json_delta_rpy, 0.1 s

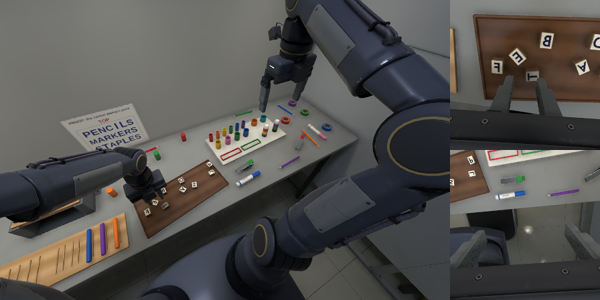R 336 -365 377, 0 0 -100, 0 -100 0, 110. L 381 66 82, 0 0 -100, 11 -99 0, 31. Base. Camera 41 -37 648, 58 -30 -76, -46 -89 0

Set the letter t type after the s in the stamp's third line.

{"left": {"position": {"x": -1.6, "y": -2.5, "z": -7.8}, "rotation": {"roll": -0.2, "pitch": -0.3, "yaw": 1.7}}}
